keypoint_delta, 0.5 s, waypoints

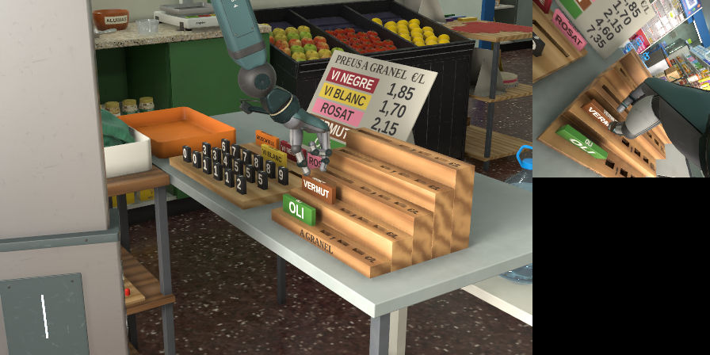R 96 492 1493, 13 98 -12, 87 -5 49, 13, tips 15 27 124, 15 67 125, 7 44 68. Base. Camera 1398, 0 33 95, 100 1 0

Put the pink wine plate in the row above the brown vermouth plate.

R476479570487504532479504527t500500500i500500500m500499505 B500500500
